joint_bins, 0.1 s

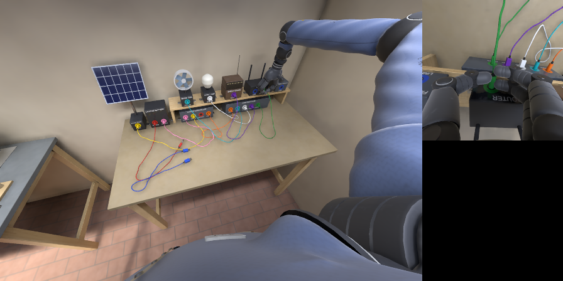R joints 108 52 -120 68 -71 16 12, 903 -622 1016, 13 5 -99, -9 100 4, 3, tips 0 -13 159, 15 11 159, -15 14 161. Torso joints 733. Base. Head -15 49. Camera 130 -29 1546, 63 -16 -76, -26 -97 0

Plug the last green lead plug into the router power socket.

128 128 128 127 128 128 128 0 128 128 128 128 128 128 128 128 128 128 128 128 128 128 128
